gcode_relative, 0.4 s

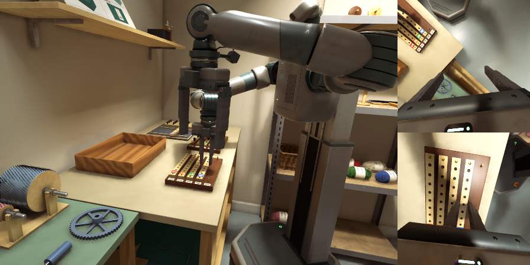R 500 77 840, 0 0 -100, -92 38 0, 28. L 603 460 1065, 0 -1 -100, -50 87 0, 128. Base. Camera 708 1022 1229, -17 -95 -26, -99 16 5

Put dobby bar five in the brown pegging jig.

T1 G91 G1 X6.3 Y-70.7 Z29.6
